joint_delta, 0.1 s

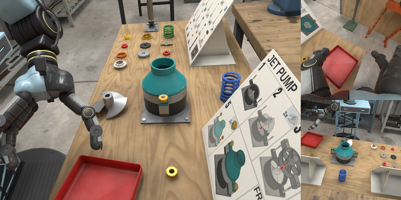R joints 36 24 15 137 -107 53 -125, 500 -393 197, 13 -82 -56, -96 -25 15, 129, tips 0 -78 176, 30 125 157, 0 74 178, -30 125 157. Torso joints 472. Base. Camera 686 -711 536, 2 78 -62, 99 -10 -9

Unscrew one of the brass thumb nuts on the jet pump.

R491510505451615501477486t500506499i500500500m500490500r500500500
